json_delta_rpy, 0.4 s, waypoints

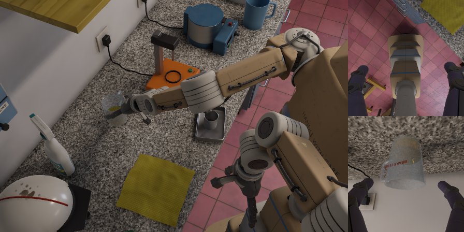R 502 -538 122, 36 -61 -71, 87 50 1, 112, tips 0 -64 146, 0 64 147. L 284 -14 302, 0 0 -100, 0 -100 0, 126, tips 0 75 146, 0 -74 147. Camera 551 274 1150, -18 -56 -81, -95 31 0

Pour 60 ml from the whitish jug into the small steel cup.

{"right": {"position": {"x": 6.7, "y": -13.0, "z": -30.8}, "rotation": {"roll": 0.0, "pitch": 0.1, "yaw": 0.0}, "grip": 0.80, "thumb": {"thumb_x": 0.0, "thumb_y": 5.0, "thumb_z": 0.0}, "index": {"index_x": 0.0, "index_y": -6.9, "index_z": 0.0}}, "left": {"position": {"x": 0.2, "y": -0.7, "z": -0.2}}}
